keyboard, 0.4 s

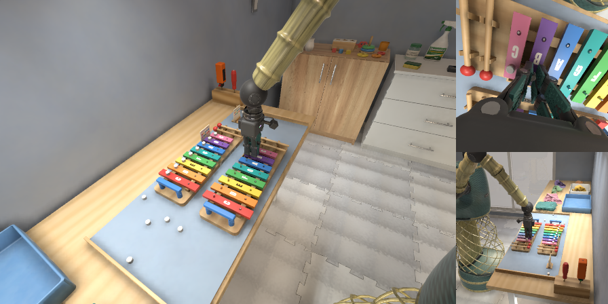R 68 509 612, 1 100 0, -51 1 -86, 9. Base. Camera 581, -3 64 77, 100 5 0

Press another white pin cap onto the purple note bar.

> f8 x9
